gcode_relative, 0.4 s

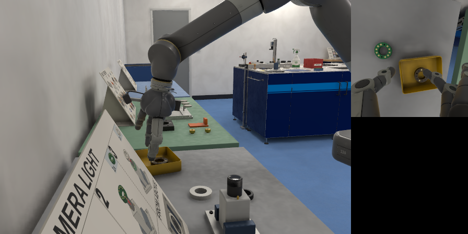R 675 -255 87, 18 -12 -98, -13 -99 10, 71, tips 0 -48 176, 30 124 157, 0 46 178, -30 122 160. Base. Camera 865 568 376, -30 -92 -23, -95 32 -2

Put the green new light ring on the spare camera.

G91 G1 X42.9 Y53.1 Z-6.7 A3.4 B6.9 C14.2 S70.6
M100 (ring) 0.0 0.3 -0.7
